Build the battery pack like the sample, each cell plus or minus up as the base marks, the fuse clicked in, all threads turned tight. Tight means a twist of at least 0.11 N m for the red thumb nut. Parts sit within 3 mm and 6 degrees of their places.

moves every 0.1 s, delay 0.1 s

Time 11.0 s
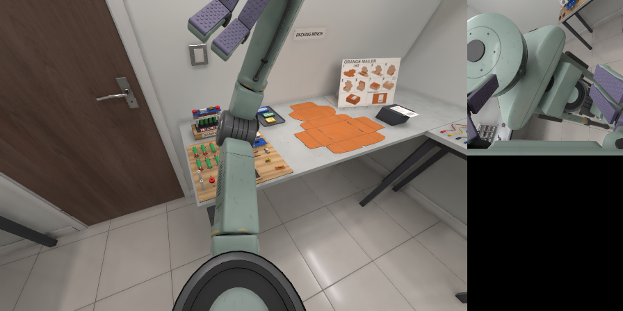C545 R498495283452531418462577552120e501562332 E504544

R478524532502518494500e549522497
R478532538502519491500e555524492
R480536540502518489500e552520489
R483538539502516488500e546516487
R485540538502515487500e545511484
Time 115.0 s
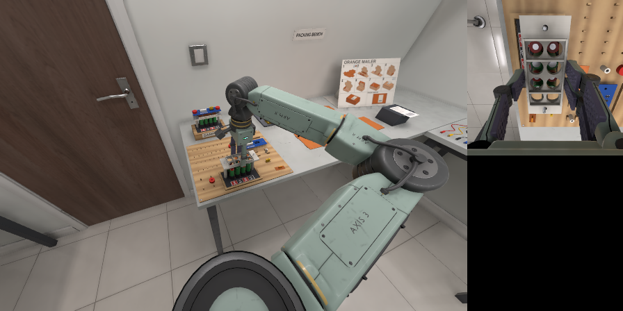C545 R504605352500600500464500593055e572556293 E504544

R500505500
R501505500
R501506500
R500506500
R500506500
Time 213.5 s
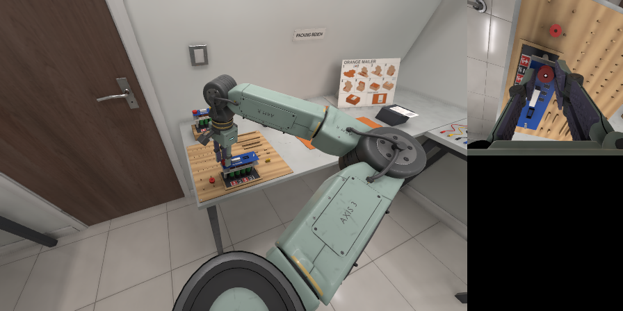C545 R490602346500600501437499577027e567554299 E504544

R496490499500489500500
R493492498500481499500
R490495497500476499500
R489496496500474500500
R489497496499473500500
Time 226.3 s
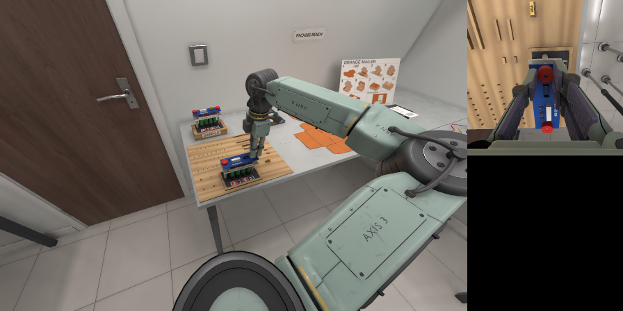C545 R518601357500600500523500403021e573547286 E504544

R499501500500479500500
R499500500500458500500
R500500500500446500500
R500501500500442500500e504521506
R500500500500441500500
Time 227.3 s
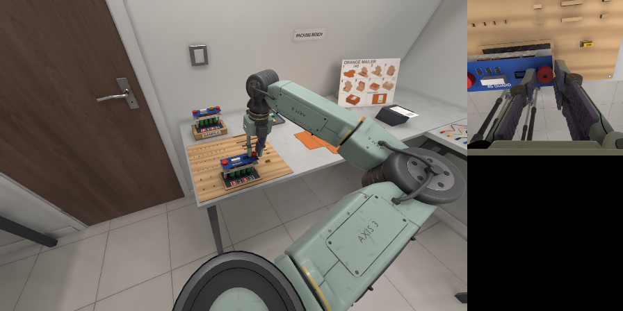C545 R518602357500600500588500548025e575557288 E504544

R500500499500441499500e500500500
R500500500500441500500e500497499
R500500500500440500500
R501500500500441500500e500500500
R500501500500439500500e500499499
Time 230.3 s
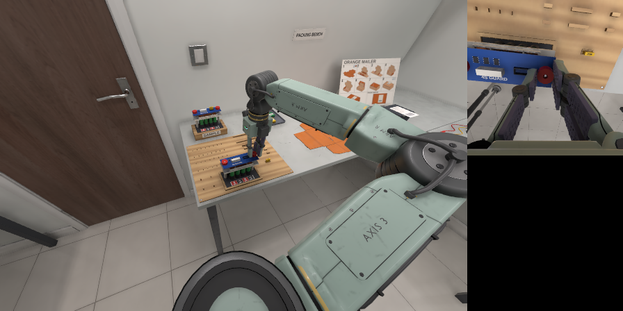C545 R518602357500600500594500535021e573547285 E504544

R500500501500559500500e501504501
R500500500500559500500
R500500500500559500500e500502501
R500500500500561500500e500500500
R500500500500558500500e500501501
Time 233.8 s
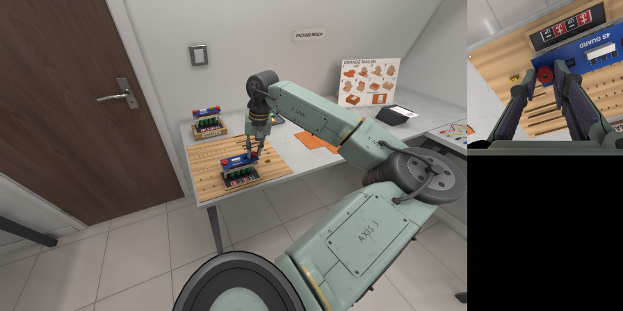C545 R518602357500600500400500494025e575557288 E504544

R500500500500493500500
R500500500500521500500
R500500500500542500493
R500500500500553500500
R500500500500558500500
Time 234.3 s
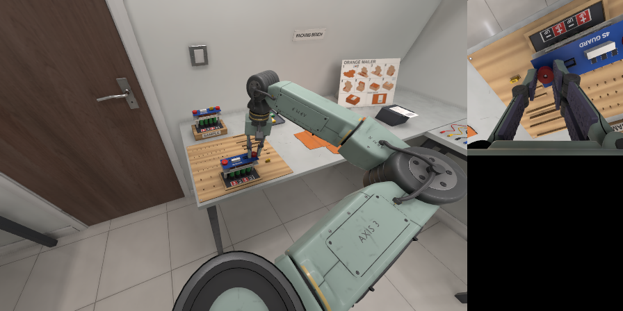C545 R518602357500600500401500515021e575556288 E504544

R500500500500561500500e496479494
R500500500500559500500
R500500500500561500500e497489497
R500500500500559500500e499497499
R500500500500560500500e499497499
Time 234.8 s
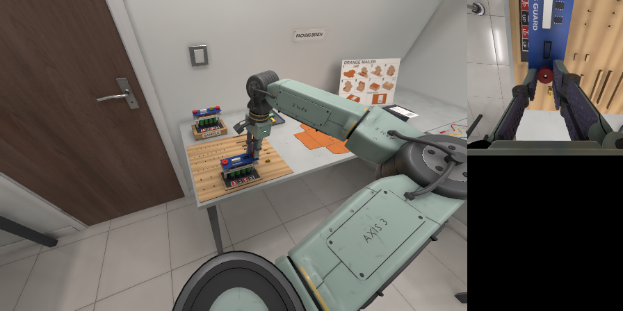C545 R518602356500600500478500598021e574548285 E504544

R500500500500561500500e499500501
R500500500500560500500e500500500
R500500500500560500500e500503502
R500500500500559500500
R500500500500559500500e500501501
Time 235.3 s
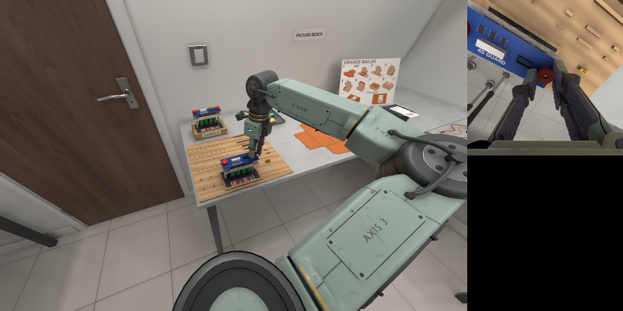C545 R518602357500600500570500572021e574548285 E504544

R500500500500561500500
R500501500500560500500e500502501
R500501500500559500500e500502501
R500501500500560500500e500501501
R500501500500559500500e500500501
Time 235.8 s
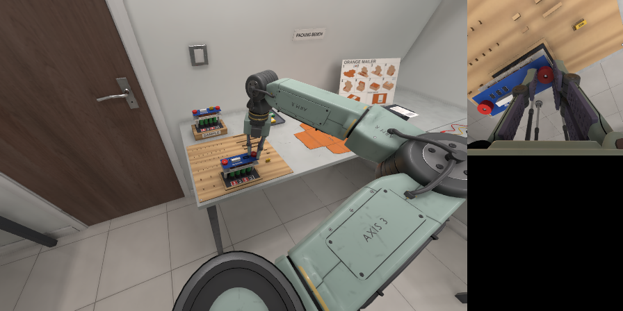C545 R518602357500600500595500470021e573547285 E504544

R500501500500559500500e501502500
R500501500500559500500e501504501
R500501500500549500500
R500501500500535500510
R499501500500507500504
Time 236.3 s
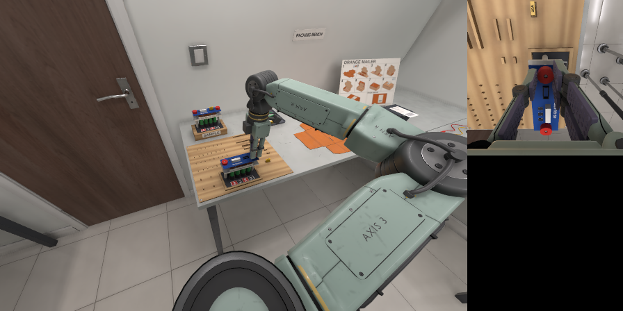C545 R518602357500600500524500403023e573546285 E504544

R500500500500480500500
R500499500500458500500
R500499500500446500500
R500500500500440500500e504520506
R500500500500439500500
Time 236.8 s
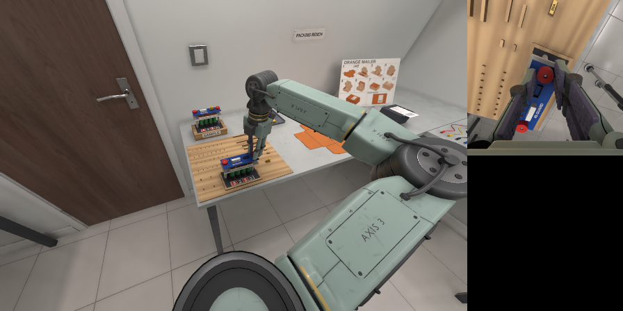C545 R518602357500600500576500435025e574550287 E504544

R500500500500441500500
R500500500500440500500e501507502
R500500500500440500500e500500500
R500500500500441500500
R500500500500440500500e500500500
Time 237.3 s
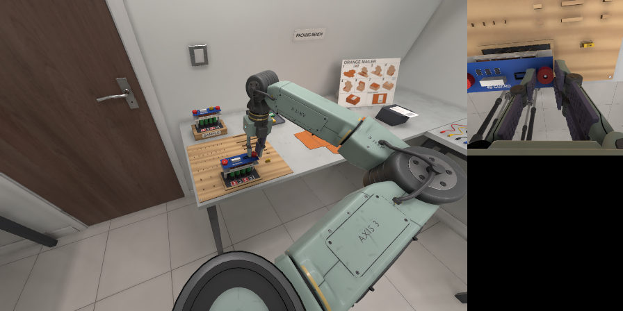C545 R518602357500600500588500548025e575557289 E504544

R500500500500441500500e500498499
R500500499500441500500
R500500500500442500500e500498499
R500501500500440500500
R501499500500439499500e500501501
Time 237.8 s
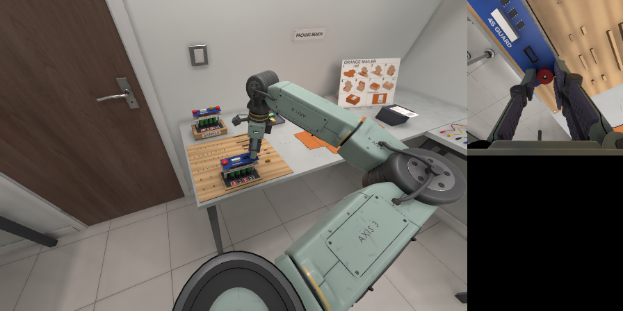C545 R518602357500600500510500599025e575557288 E504544

R500500500500439500500e499497500
R500500500500440500500
R500500500500440500500e500498499
R500500500500441500500e499497500
R500500500500441499500
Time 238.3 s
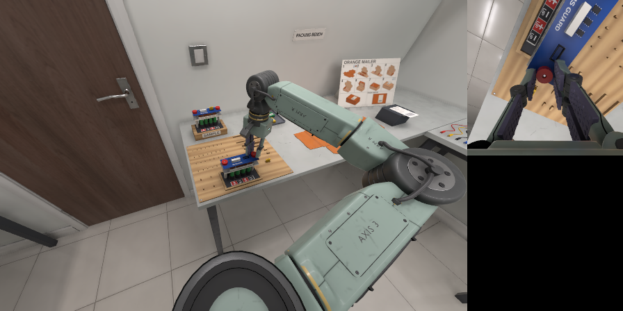C545 R518602357500600500416500554025e575557288 E504544

R500500500500441500500e499498500
R500500500500451500500
R501499500500462500500
R500500500500478500500
hold
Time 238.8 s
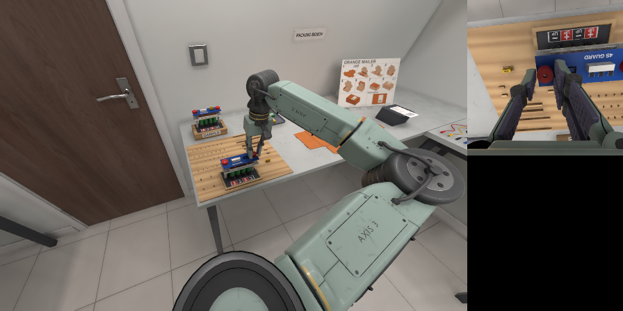C545 R518602357500600500405500470025e575558289 E504544

hold
R500500500500500500500
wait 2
R500499500500514500492
R500499500500530500500e499488496
R500500500500545500500
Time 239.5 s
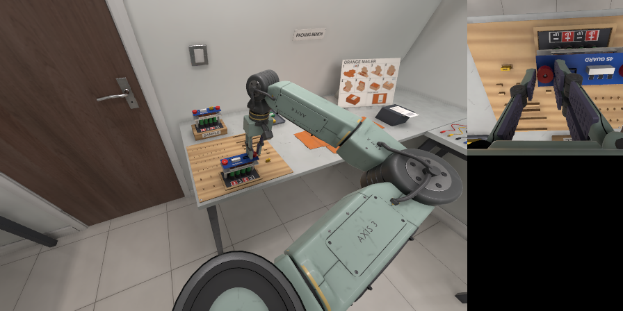C545 R518602357500600500403500474025e575558289 E504544

R500500500500555500500
R500500500500559500500
R500500500500560500493
R500500500500560500504e497487496
R500500500500559500500e499496499
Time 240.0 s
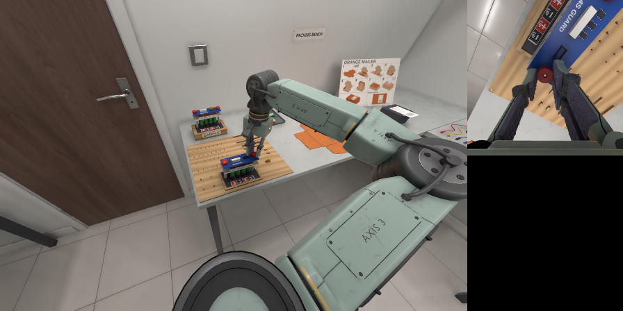C545 R518602357500600500424500565021e574549286 E504544

R500500500500559500500
R500500500500560500500e500501501
R500500500500559500500
R500500500500560500500e500503502
R500500500500560500500
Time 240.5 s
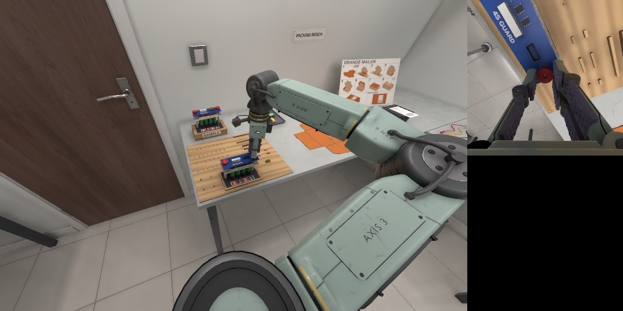C545 R518602356500600500522500598021e573547285 E504544

R500500500500561500500e501505502
R500500500500561500500
R499500500500560500500e500502501
R499500500500560500500e500501501
R500500501500557500500
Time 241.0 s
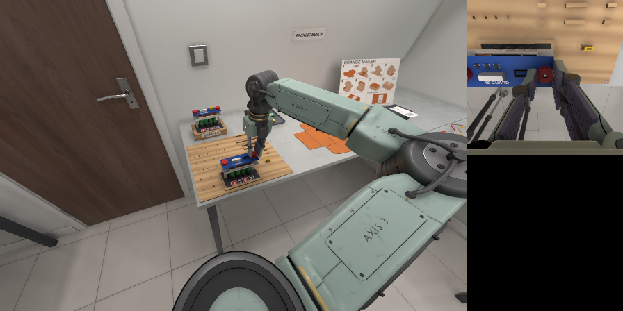C545 R518602357500600500597500525021e574547285 E504544

R500500501500545500500e500499500
R500500500500529500500e502509502
R500500500500521500500
R500500500500520500500
R500500500500519500500
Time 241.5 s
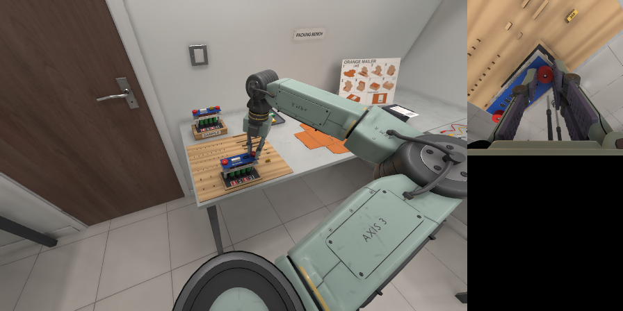C545 R518602357500600500589500454021e573548286 E504544

R500500500500522500500
R500501500500536500500e501504502
R500501500500549500500
R500501500500548500500e501504501
R500500500500535500510e502509503
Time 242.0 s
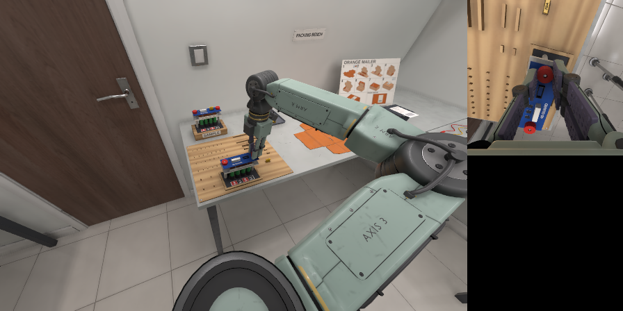C545 R518602357500600500549500413021e573546285 E504544

R500500500500507500503
R500501500500479500500
R500500500500458500500
R499500500500446500500
R500500500500442500500e503519506
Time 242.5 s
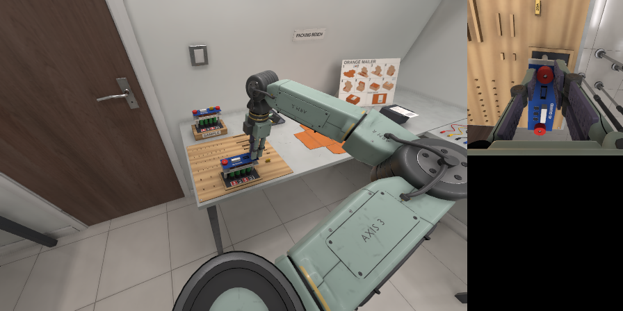C545 R518602357500600500551500414024e574551287 E504544

R500500500500440500500
R500500500500440500500e500503501
R500500500500440500500
R500500499500441500500e501503500
R500500500500440500500e500497499
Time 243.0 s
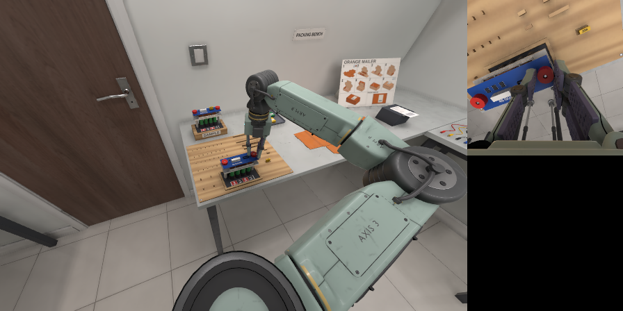C545 R518602357500600500599500516024e575558289 E504544

R500500500500441500500
R500499500500439500500e500498499
R500500500500440500500e500498499
R501500500500441500500
R500500500500441500500e500497499
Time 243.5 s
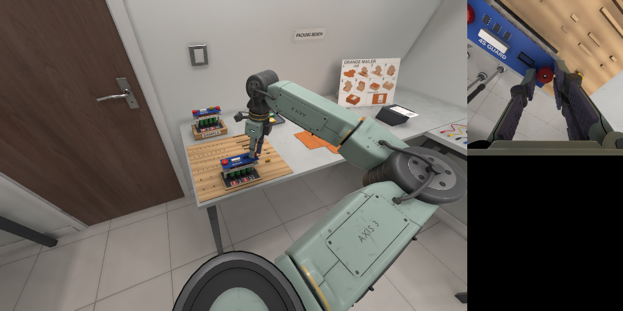C545 R518602357500600500541500591024e575557288 E504544

R500500500500440500500
R500500499500440500500e500503501
R500500500500441500500e499498500
R500500501500440500500
R500499500500440500500e500497499
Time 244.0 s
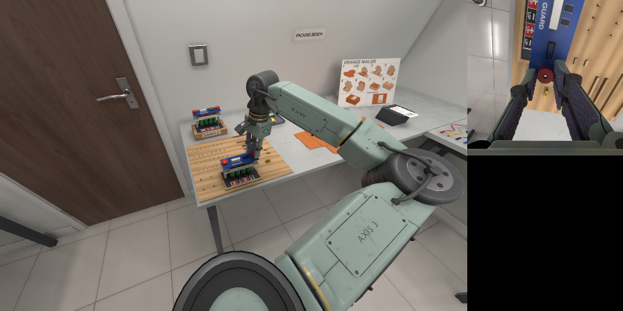C545 R518602356500600500438500578024e575557288 E504544

R500500500500441500500e500496498
R501500500500441500500
R500500500500450500500
R500501500500465500493
R500500500500493499500
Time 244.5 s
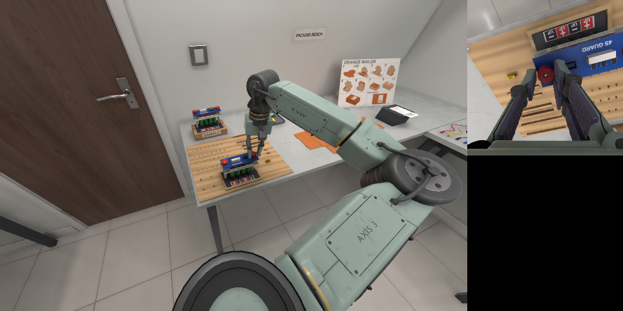C545 R518602357500600500402499480024e575560289 E504544

R500500500500521500500
R500500500500542500493
R500500500500555500500
R500500500500559500500e498480493
R500500500500559500500
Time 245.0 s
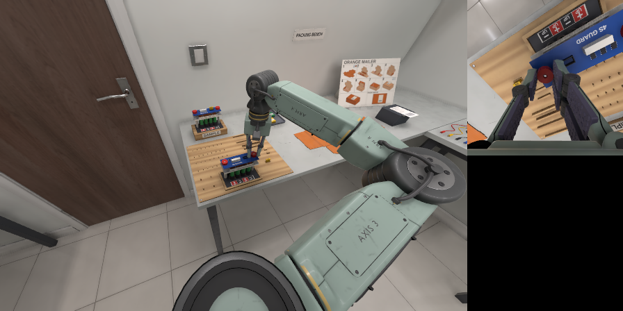C545 R518602357500600500404500527021e575556288 E504544

R500500500500559500500
R500500500500561500500
R500500500500559500500e498492498
R500500500500559499500e499497499
R500500500500560500500e500503501
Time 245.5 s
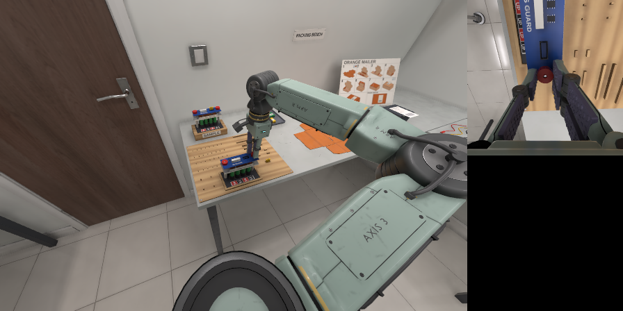C545 R518602357499600500479500598021e574548285 E504544

R500500500500560500500e500501500
R500500500500559500500e500499500
R500500500500560500500e500499500
R500500500500560500500e499496499
R500500500500560500500e500501501
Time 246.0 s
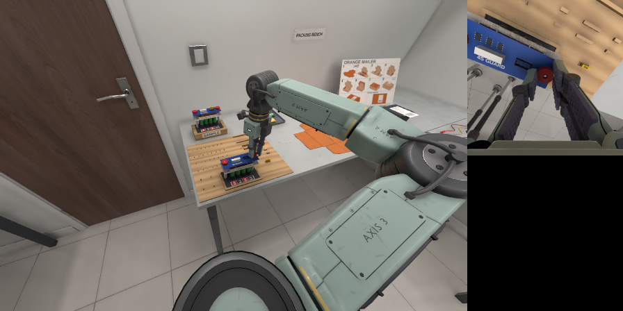C545 R518602357500600500584500555021e573547285 E504544

R500500500500560500500e500500500
R500500500500559500500e501504501
R500500500500560500500
R500500500500560500500e500501501
R500500500500560500500e500500500
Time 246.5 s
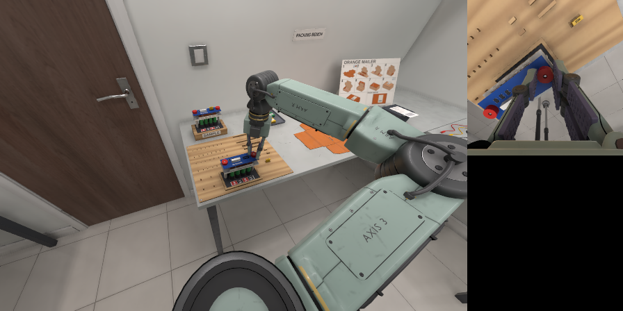C545 R518602357500600500587500450021e573547285 E504544

R500500500500558500500e500501501
R499500500500550500500e500503502
R499500500500538500500
R500500500500521500500
R500500500500508500500
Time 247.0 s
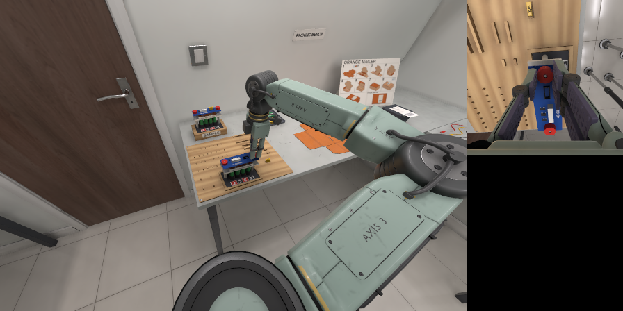C545 R518602357500600500522500403021e573547286 E504544

hold
hold
R500500500500486500510
R500499500500470500503
R500499500500456500500
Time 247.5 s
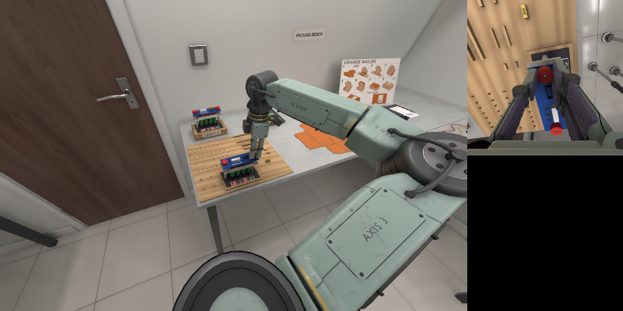C545 R518602357500600500523500403022e573547286 E504544

R500500500500446500500
R500501500500440500500
R500500500500440500500e503521507
R500500500500440500500
R500500500500440500500e500502501
